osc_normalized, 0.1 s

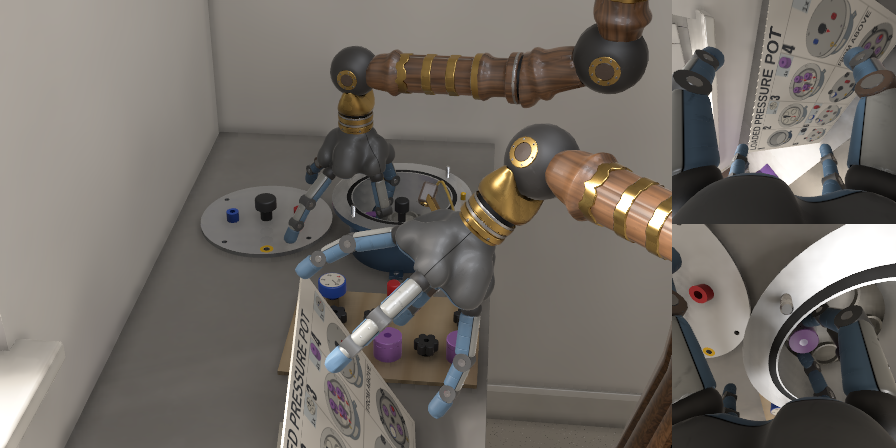R 421 -499 51, 0 -1 -100, -39 92 -1, 167, tips 0 -142 158, 46 0 179, 0 45 179, -141 0 160. L 556 149 291, 64 -9 -76, -54 -76 -36, 195, tips 0 110 179, 110 0 179, 0 -110 179, -110 0 179. Base. Camera 812 1158 1078, -18 -83 -52, -98 22 -2

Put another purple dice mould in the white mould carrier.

[0.000, 0.000, 0.000, 0.000, 0.000, 0.000, -0.76, 0.000, 0.000, 0.000, 0.008, 0.000, 0.000, 0.000, 0.006, 0.000, 0.000, 0.000, 0.000, 0.000, 0.000, 0.000, 0.000, 0.000, 0.000, -1.00, 0.000, 0.000, 0.000, 0.000, 0.000, 0.000, 0.000, 0.000, 0.000, 0.000, 0.000, 0.000, 0.000, 0.000, 0.000]
